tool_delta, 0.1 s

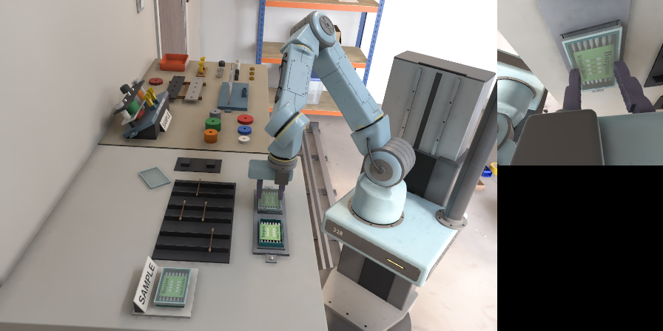R 103 602 805, -1 100 0, -100 -1 3, 41. Camera 639, 3 54 84, 100 -5 0

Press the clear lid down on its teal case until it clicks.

R495514488501500495531
